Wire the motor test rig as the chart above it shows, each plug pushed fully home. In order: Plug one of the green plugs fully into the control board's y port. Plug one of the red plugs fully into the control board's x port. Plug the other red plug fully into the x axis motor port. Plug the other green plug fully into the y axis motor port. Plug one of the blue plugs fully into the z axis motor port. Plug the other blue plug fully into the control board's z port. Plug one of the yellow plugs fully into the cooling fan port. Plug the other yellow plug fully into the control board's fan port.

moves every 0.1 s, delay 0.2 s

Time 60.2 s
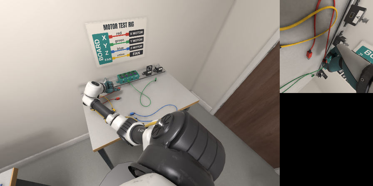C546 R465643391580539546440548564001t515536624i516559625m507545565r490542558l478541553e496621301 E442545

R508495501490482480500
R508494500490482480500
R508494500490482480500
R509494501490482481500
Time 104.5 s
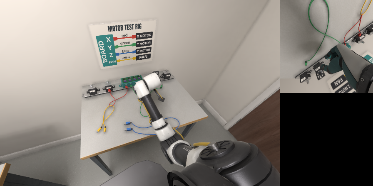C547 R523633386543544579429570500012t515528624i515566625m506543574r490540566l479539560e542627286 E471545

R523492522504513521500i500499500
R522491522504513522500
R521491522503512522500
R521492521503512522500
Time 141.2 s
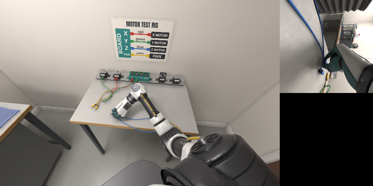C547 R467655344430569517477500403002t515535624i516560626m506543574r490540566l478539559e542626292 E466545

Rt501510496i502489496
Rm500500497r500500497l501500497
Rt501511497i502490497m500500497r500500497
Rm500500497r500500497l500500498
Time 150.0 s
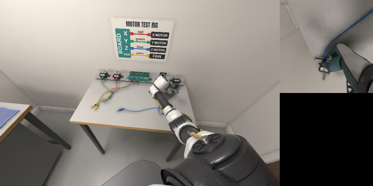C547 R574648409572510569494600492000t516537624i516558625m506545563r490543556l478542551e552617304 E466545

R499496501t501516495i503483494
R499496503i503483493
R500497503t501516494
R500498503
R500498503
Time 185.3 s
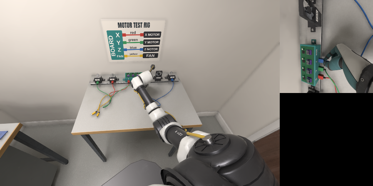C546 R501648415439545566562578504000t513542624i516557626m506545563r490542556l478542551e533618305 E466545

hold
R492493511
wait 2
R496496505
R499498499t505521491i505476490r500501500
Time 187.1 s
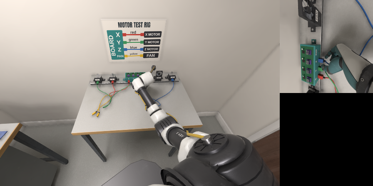C547 R502648413438543566561579506013t515527624i515567625m507544574r490540566l479539559e536619302 E466545

R506474474502500484500
R500469471502500477500
R497470472502500476500
R498475478501500480500
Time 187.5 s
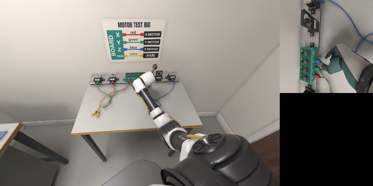C547 R506642406443548567570571507012t515528625i515566625m507544574r490540566l479539559e539622298 E466545

R499485487501500488500
hold
R500498498
hold
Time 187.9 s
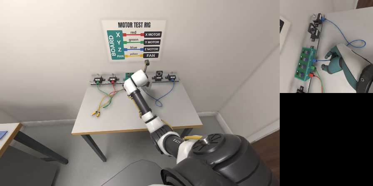C547 R507633397458560568586550509012t515528625i515566625m507544574r490540566l479539559e531624294 E466545

hold
hold
B500497505
B502490519
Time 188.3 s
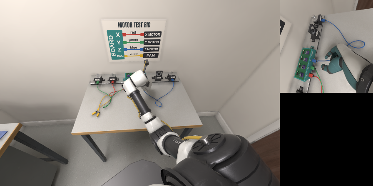C547 R506633397458560568586550509012t515528625i515566625m507544574r490540566l479539559e531624294 E466545

B504481537
B505474549
B504473550
B504477542
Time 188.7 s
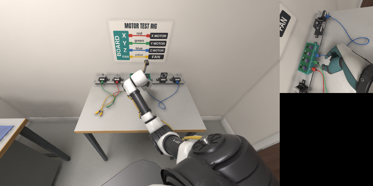C546 R507633398458560568586550509012t515528625i515566625m507544574r490540566l479539559e532624294 E466545

B502487524
hold
hold
hold
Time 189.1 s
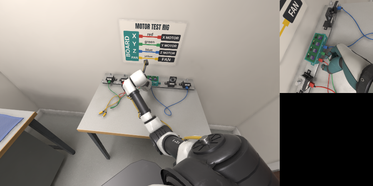C547 R506633396458560568586550509012t515528625i515566625m507544574r490540566l479539559e529624292 E466545

hold
hold
hold
hold
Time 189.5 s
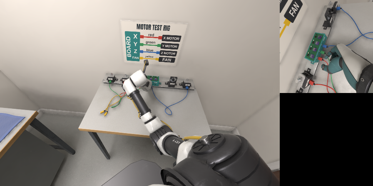C546 R507633397458560568586550509012t515528625i515566625m507544574r490540566l479539559e531624294 E466545

hold
hold
hold
hold
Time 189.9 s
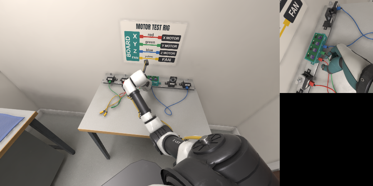C547 R506633397458560568586550509012t515528625i515566625m507544574r490540566l479539559e531624294 E466545

Rt500499500i500502501
Rt500490502i499513502
Rt500475501i499527501
Rt500466499i500533498
Rt500470497i501526496
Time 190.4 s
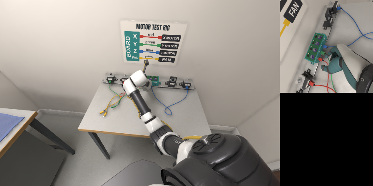C547 R506633397458560568586550509022t515522626i515574627m507544574r490540566l479539559e531624294 E466545

hold
hold
hold
hold
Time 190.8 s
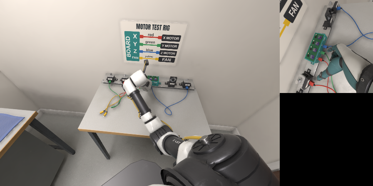C547 R506633397458560568586550509069t515490624i515604624m507544574r490540566l479539559e531624294 E466545

R496498496497494498500t500504501i500496501
R493497494494488496500t500516501i499482498
R489496492491481494500t500516500i499482497
R487497491489477494500t500513496i500485490
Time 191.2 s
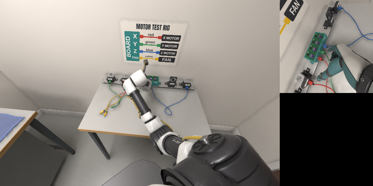C547 R506633396456562565587549512068t515490624i515603624m507544574r490540566l479539559e531624294 E466545

R485497490488474494500t500509491i501487485
R485497490488473494500t501511484i502489488
R485498490490473494500t501510486i502490493
R485498490491473495500t501511491i501491498
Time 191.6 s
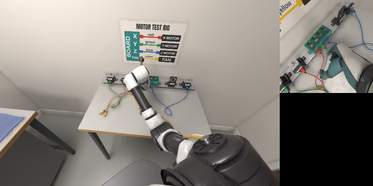C547 R500633392446574539584545532037t515509618i515578611m507544574r490540566l479539559e531622297 E466545

R484499490491472496500t501510497i501495500
R484498490492471497500t501512499i500495500
R484499490493471497500t500506500i500499500
R485499490494471498500t499498499i500496498m500500499r500500499
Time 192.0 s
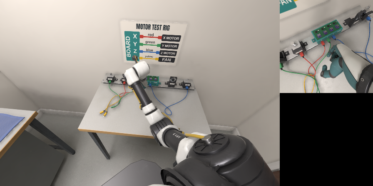C547 R494633387442581507570545556019t517523607i517569608m507544574r490540566l479539559e531620301 E466545

R484498490495471499500t500498500i500497500m499500500r500500501
R484499490496471500500t500501500r500500501
R483499490497471501500t501503500i500499501m500500501
R483499489497470501500
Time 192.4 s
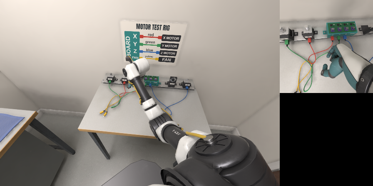C547 R488634382447582478545549575015t517525606i517565607m506544574r490540566l479539559e530617305 E466545

R483498489498470502500t501505498i501494498m500500499r500500498l500500499
R483499489498471503500t500502500i500499500m499500500r500500499l501500500
R483499489499471504500t500504499i500496498m500500499r500500499l500500499
R483499489500471504500t500499501i500503501m500500501r500500501l500500501
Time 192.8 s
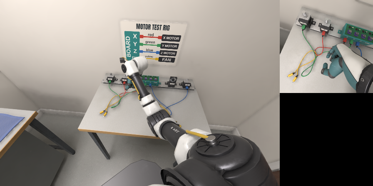C547 R482634378459580456511552585009t518529605i518562607m506544574r490540566l479539559e527614307 E466545

R483499489502471505500
R483500488502471506500
R483499488502471507500
R484499487503472507500
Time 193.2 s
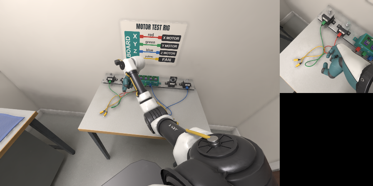C547 R476634373475578443474552582009t518530606i518564608m506543574r490540566l479539560e524611310 E466545

R484498487504472508500
R484499487504472509500
R483499487504473510500
R484499487505473511500
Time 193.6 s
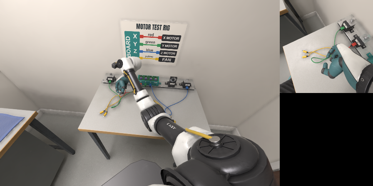C547 R470635368491578439440544566010t518529606i518565608m506543574r490540566l478539560e520608311 E466545

R484499487506473512500
R485498487506474512500
R485498487507475513500
R486499487507475513500
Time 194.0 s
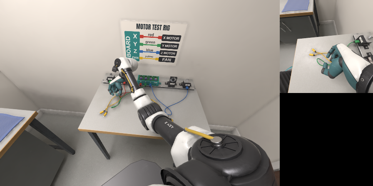C547 R465635363501582442414530541010t518529606i518565608m506543574r490540566l478539560e517606311 E466545

R488500488508475514500
R489501489508476515500
R488505488507478514500
R488510488506482512500
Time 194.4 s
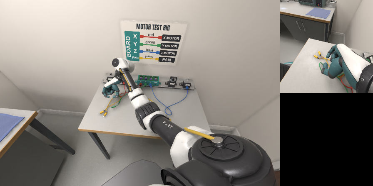C547 R460636359504587451401510510010t518529606i518565608m506543574r490540566l478539560e514605311 E466545

R490519490504489508500
R495525495
R499519497
R500507499
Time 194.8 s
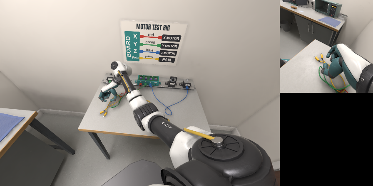C547 R455642356500591458401495489010t518529606i518565608m506543574r490540566l478539560e512605310 E466545

hold
hold
R500498498
hold
hold
